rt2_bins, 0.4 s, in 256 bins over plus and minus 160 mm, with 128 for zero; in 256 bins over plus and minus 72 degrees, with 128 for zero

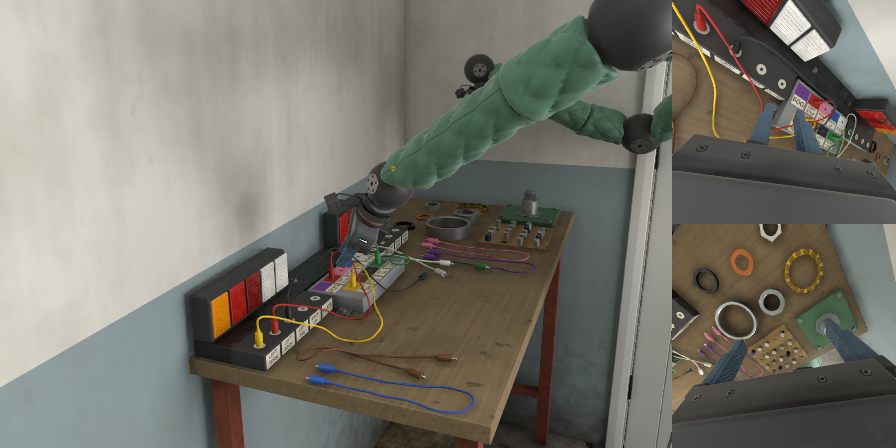R 888 5 255, 0 0 -100, 0 -100 0, 110. L 637 794 155, 60 2 -80, 56 -72 40, 28. Camera -274 1626 604, 71 -64 -30, -67 -74 -3

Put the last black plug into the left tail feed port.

0 128 128 128 128 128 128 0 136 48 119 80 151 148 190
